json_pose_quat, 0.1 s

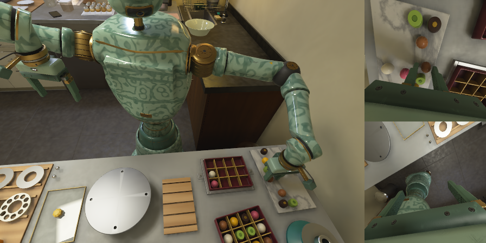R 343 -200 284, 0 1 -100, 0 -100 -1, 110. L 379 572 34, 0 0 -100, 27 -96 0, 33. Base. Camera 707 243 659, -66 -7 -75, -16 99 4
{"right": {"position": [0.343, -0.200, 0.284], "rotation": [0.003, -1.000, -0.001, 0.001], "gripper": 0.110}, "left": {"position": [0.379, 0.572, 0.034], "rotation": [0.002, 0.991, 0.134, -0.001], "gripper": 0.033}, "base": [0.000, 0.000, 0.000]}

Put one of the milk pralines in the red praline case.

{"left": {"position": [0.379, 0.572, 0.031], "rotation": [0.001, 0.991, 0.134, 0.001]}}
